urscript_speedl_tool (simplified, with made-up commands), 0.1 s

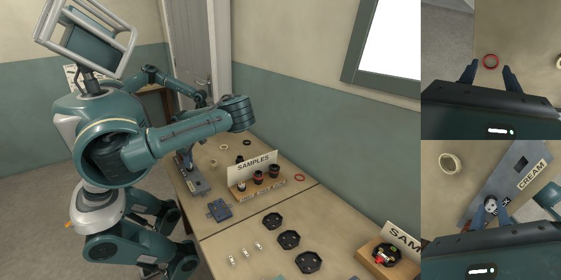R -134 538 693, 0 100 0, -25 0 -97, 25. L -80 565 1012, 0 100 0, 38 0 -92, 54. Base. Camera 598, -4 53 85, 100 8 0

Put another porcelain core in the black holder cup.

right: speedl(in_tool([0.000, -0.001, 0.023, 0.00, 0.00, 0.00]), a=5)
right: rq_move(210)
left: speedl(in_tool([0.000, 0.000, 0.000, 0.00, 0.00, 0.00]), a=5)
left: rq_move(129)
set_base([0.000, 0.000, 0.00])
